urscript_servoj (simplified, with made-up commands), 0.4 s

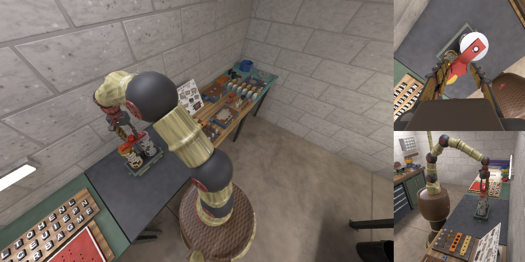R joints -3 12 25 83 0 60 45, 626 35 324, -1 0 -100, -67 -74 0, 54. Torso joints 276. Base. Camera 27 134 961, 40 -48 -79, -77 -64 0
servoj([-0.0563, 0.2150, 0.4327, 1.4555, 0.0032, 1.0417, 0.7938])
rq_move(150)
set_torso([0.276])
set_base([0.000, 0.000, 0.0000])

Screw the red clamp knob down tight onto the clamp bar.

servoj([-0.0588, 0.2153, 0.4332, 1.4546, -0.0005, 1.0403, -0.1443])
set_base([0.000, 0.000, -0.0001])
